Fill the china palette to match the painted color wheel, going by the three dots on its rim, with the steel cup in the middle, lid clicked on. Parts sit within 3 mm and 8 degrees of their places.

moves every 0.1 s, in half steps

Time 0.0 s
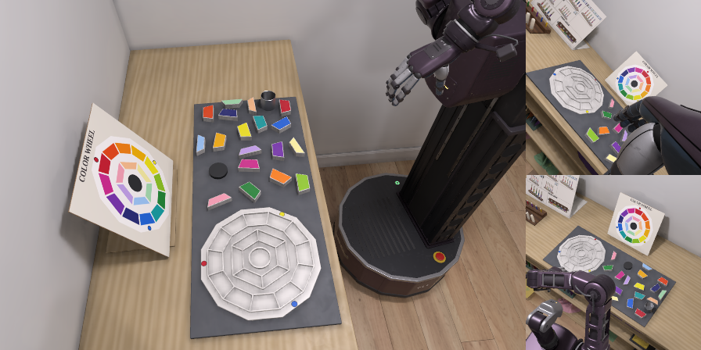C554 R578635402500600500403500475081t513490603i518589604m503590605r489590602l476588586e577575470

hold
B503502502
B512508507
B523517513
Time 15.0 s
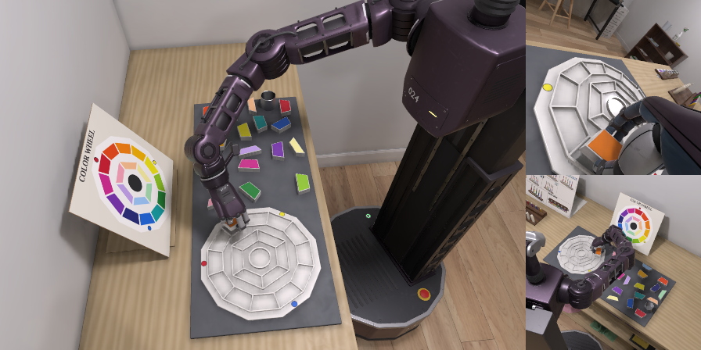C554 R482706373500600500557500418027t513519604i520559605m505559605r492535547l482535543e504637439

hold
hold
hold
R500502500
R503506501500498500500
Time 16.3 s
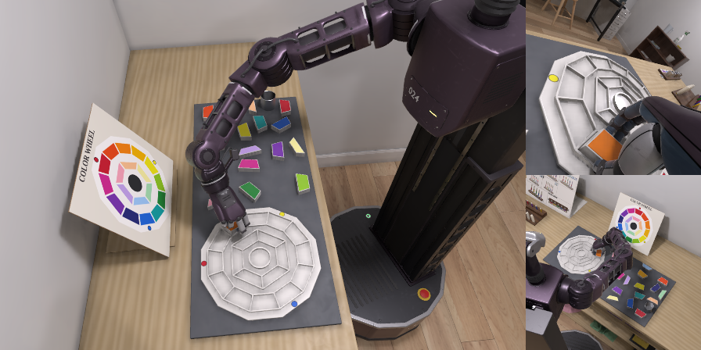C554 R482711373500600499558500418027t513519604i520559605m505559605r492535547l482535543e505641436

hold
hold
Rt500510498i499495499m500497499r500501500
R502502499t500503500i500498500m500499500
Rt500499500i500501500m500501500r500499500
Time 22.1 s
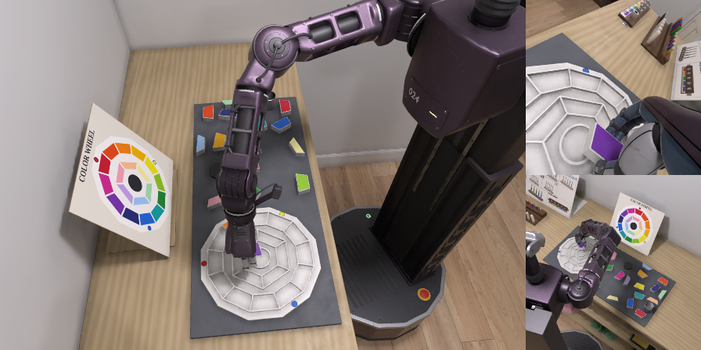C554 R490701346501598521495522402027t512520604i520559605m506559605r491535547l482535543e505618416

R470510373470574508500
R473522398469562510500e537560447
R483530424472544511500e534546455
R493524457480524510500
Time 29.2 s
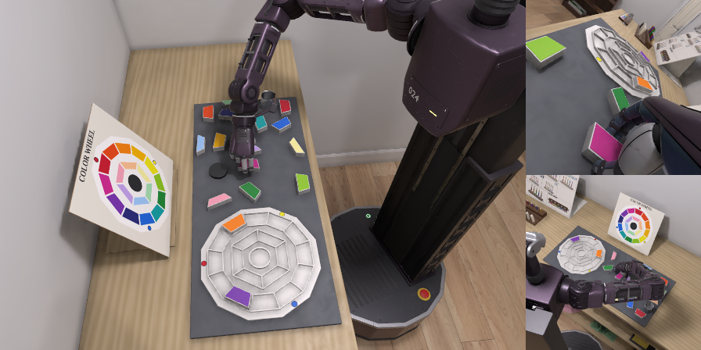C554 R489713420500600500494500400027t512519604i520559606m506559605r492534551l482534546e518631489

R499442480500504500500r500500498l500500498e495466504
R494448450500514500500
R487468413500526500500m499494498r500501498l500501498
R481486383500534500500
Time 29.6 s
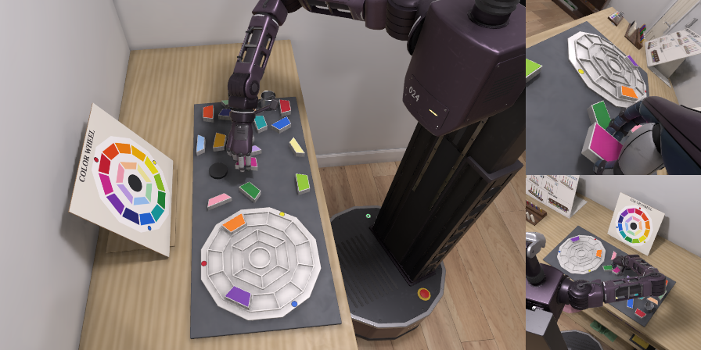C554 R488704413499600500486500401027t512519604i520559606m506559605r492534549l482534544e514625486

R478494362500540500500
R477498356500544500500
R476498354500546500500r500501499l500501499
R476498354498546501500
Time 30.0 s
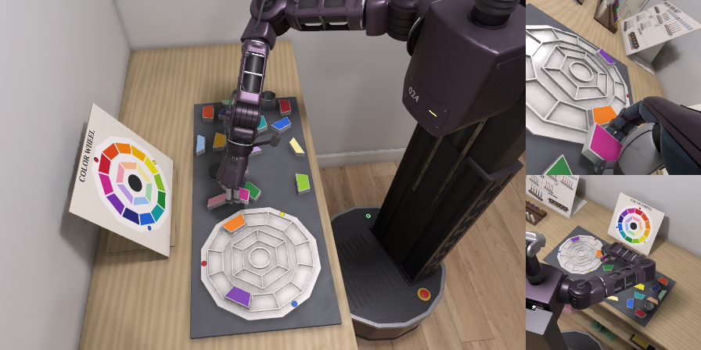C554 R483703386500600501460501408027t512519604i520559606m505559605r492535548l482535543e506631466

R477498351498548501500
R476500354498548501500
R478500353499546503500e507530348
R478500353501546502500e521518337
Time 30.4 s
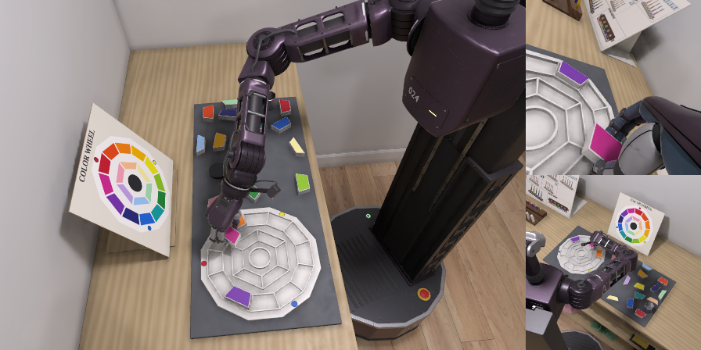C554 R478703357501600500434500425027t512519604i520559606m505559605r492535548l482535543e504639439

R481504367501542502500
R485516396500534500500
R492524433498522501500
R497516470
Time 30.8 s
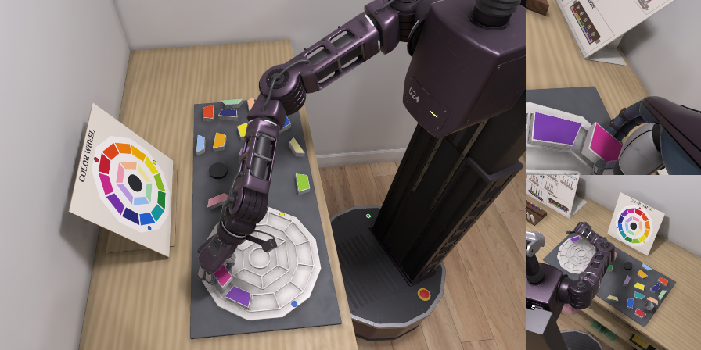C554 R475705336501600500419501442027t512519604i520559606m505559605r492535548l482535543e512642413

R501508493501504502500
hold
hold
hold
hold
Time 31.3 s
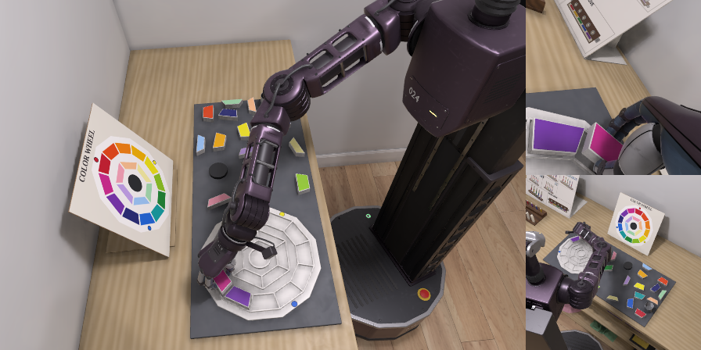C554 R475707335500600500418500443027t512519604i520559606m505559605r492535548l482535543e513642411

hold
hold
R503500501
hold
R503498501
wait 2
R502504499
R502508499500502500500
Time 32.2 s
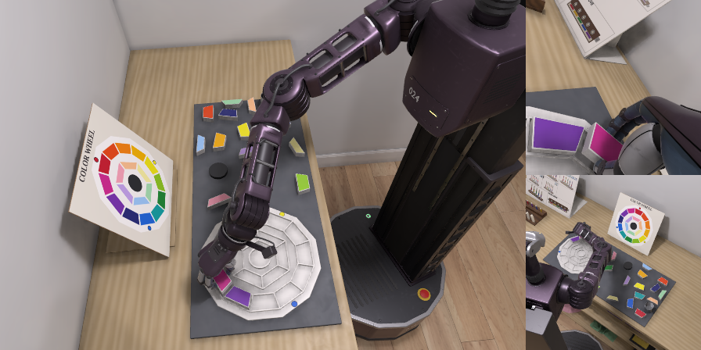C554 R475707336500600501418500443027t512519604i520559606m505559605r492535548l482535543e513642411

R503512501
R503512501
R503512501
R502512499
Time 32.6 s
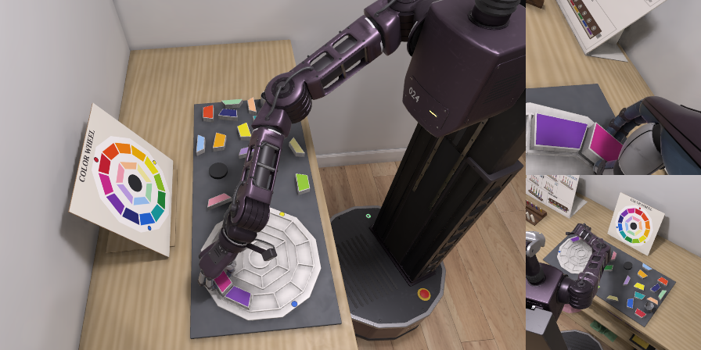C554 R475709336500600501417501444027t512519604i520559606m505559605r492535548l482535543e514644410

R502510499
R502510499
R502508499
hold
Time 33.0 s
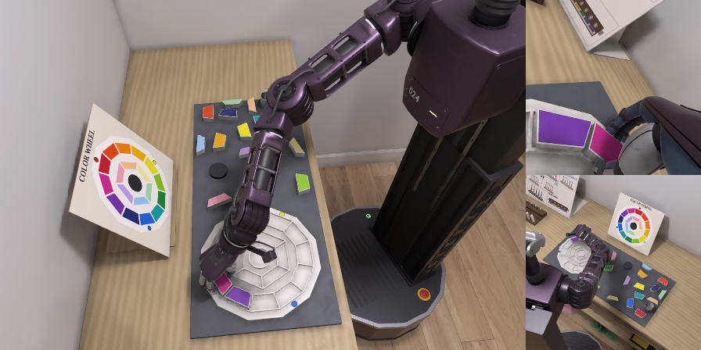C554 R475711336500600500417500444027t512519604i520559606m505559605r492535548l482535543e515645409

hold
Rt501513497i499493498m500495499
R503502501t501506499i500497499m500498500
R503504501t500499500i500501500m500501500
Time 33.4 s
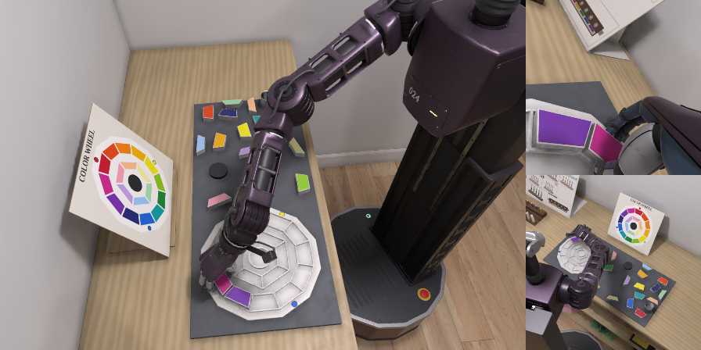C554 R475711336500600500417500444027t512519604i520559605m505559605r492535548l482535543e515645409

Rt500498500i500503500m500502500
R502500499t500496500i500504500m500505500
R502486499t500492500i500510500m500510501r500500502l500499502
R503466505m500511501r500498503
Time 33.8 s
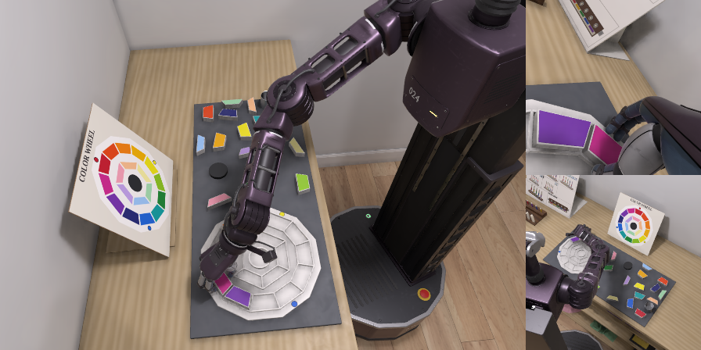C554 R475710336500600501417500444040t512513605i520566606m505565605r492535548l482535544e515645409

R506442531498504501500t500496500i500505500m500506501r500499505l501498505
R513430565498506501500m500501500r500499503l500499502e449462589
R520450601500508500500r500500502l501498503
R525476626500508500500i500499500r500500502l500499502
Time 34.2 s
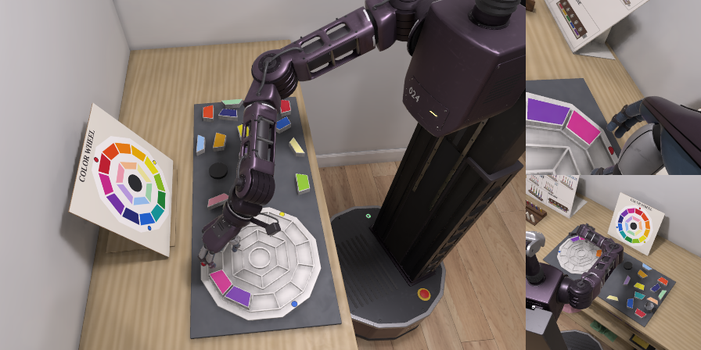C554 R477700349499600500415499447046t512510605i520569605m505569605r492534552l482533547e507639424

R528496637501510497500m500499500
R529500639501510497500r500500502e492494635
R528500637501512497500r500500502l500500501e502490630
R528500637502512499500l500500501e512488627
